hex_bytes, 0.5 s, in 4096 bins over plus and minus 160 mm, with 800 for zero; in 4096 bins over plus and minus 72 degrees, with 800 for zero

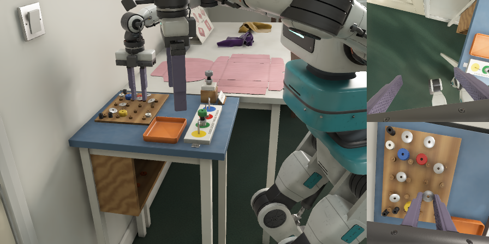R -179 498 1214, -1 100 0, 98 1 -22, 27. L -27 303 754, 0 100 0, -12 0 99, 128. Base. Camera 561, -2 45 89, 100 4 0

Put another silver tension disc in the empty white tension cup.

73BD877577F78087EFD90800800800800800800000800800800
